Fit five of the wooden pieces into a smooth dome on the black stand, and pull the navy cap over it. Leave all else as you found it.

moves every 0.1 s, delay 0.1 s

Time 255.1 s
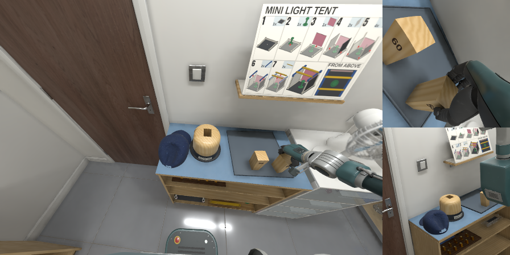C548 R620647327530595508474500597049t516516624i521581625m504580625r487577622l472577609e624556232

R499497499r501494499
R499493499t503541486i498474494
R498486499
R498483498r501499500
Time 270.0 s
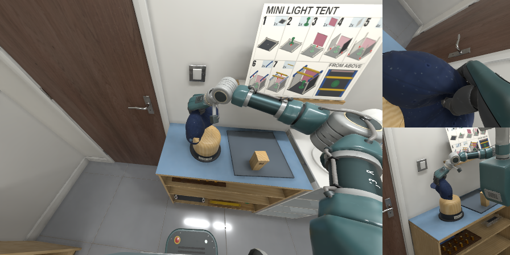C548 R509607368509592537403500523000t508539624i520549620m504553621r488545614l477547602e592560297

R526513503e513505488
R515519502
R506517501
R500511499
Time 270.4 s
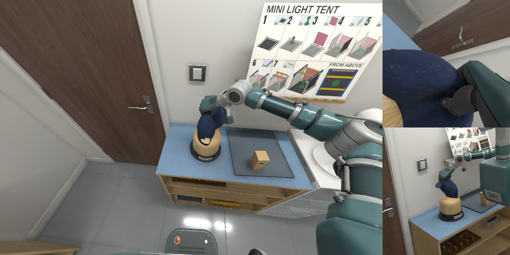C548 R521611369509593537403500524000t508539624i520549620m504553621r488545614l477547602e598561292

R499503499501500500500
hold
hold
R493501498
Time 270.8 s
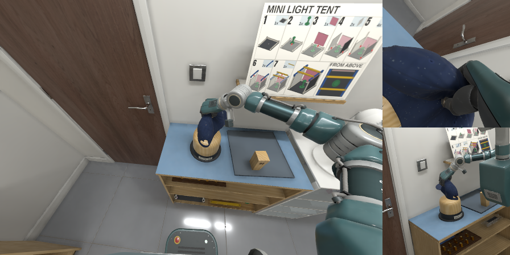C548 R521614369509592537403500524000t508539624i520548620m504553621r488545614l477547602e598563291

R489504498
R489509499
R493512500
R497512499
